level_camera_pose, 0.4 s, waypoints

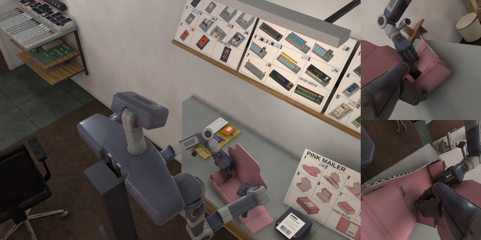R 264 1522 1052, 35 90 27, -72 7 69, 0, tips 27 50 121, 20 59 126, 4 54 124, -12 51 122, -27 54 109. L 168 1514 1205, 30 95 -3, -45 17 88, 29, tips 15 -26 124, 24 -71 125, 6 -69 125, -10 -43 59, -21 -40 57. Base. Camera 1545, -3 68 73, 100 5 0
R566881513535590527428507569000t500500500i500500500m500500500r500500500l500500500 L542878551530595497455517588029t500500500i500500500m500500500r500500500l500500500 B500500500

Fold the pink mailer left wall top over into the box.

Rt492502499i501493498 L541882551528596496454517587013t500492498i499504500m500503500r500500498l500499497
